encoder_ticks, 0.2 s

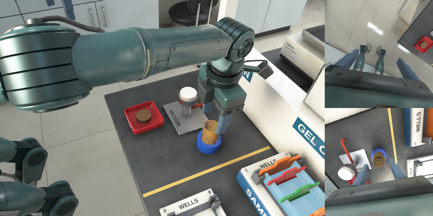R joints -58 129 33 60 -56 75 -164, 523 -504 106, 1 1 -100, -36 -93 -1, 58. L joints 111 9 -87 85 111 -98 78, 415 -30 238, 0 0 -100, 0 -100 0, 110. Torso joints 360. Camera 177 -715 554, 45 51 -73, 74 -67 -1
1391,3517,2422,2734,1409,2901,184,58,3317,2148,1057,3017,3309,937,2940,110,360

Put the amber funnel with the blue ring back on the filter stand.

1387,3517,2422,2735,1408,2896,184,58,3317,2147,1057,3016,3309,937,2940,110,360
